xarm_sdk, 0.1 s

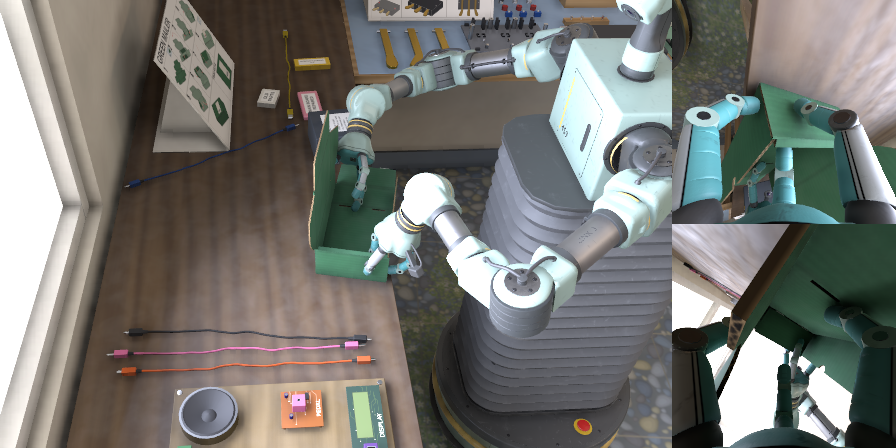R 560 -57 860, 25 84 -49, -97 24 -8, 84, tips 0 -47 147, 49 26 147, -41 24 147. L 510 138 842, 33 -16 -93, 66 74 11, 25, tips 0 21 150, 29 -20 145, -4 -2 143. Base. Camera 692 1113 1892, -7 -72 -69, -100 7 3
right.set_servo_cartesian([560.4, -56.5, 859.8, -170.3, 60.5, -95.7])
right.set_gripper_position(505)
right.move_thumb(0.0, -47.1, 146.7)
right.move_index(49.3, 25.7, 146.9)
right.move_middle(-41.3, 24.2, 146.8)
left.set_servo_cartesian([509.8, 137.7, 842.4, 173.3, 20.5, 136.0])
left.set_gripper_position(148)
left.move_thumb(0.0, 21.1, 149.8)
left.move_index(28.8, -20.2, 145.1)
left.move_middle(-4.2, -2.2, 143.5)
base.move(0.0, 0.0, 0.0)

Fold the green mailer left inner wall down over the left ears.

right.set_servo_cartesian([562.5, -60.5, 867.0, -169.1, 60.8, -94.7])
right.set_gripper_position(600)
right.move_thumb(0.0, -46.9, 146.5)
right.move_index(72.3, 32.7, 142.9)
right.move_middle(-41.5, 24.4, 146.9)
left.set_servo_cartesian([504.2, 148.8, 839.8, 172.5, 21.3, 137.2])
left.set_gripper_position(65)
left.move_thumb(0.0, 10.2, 146.0)
left.move_index(33.8, -11.3, 147.1)
left.move_middle(4.8, 3.0, 137.3)
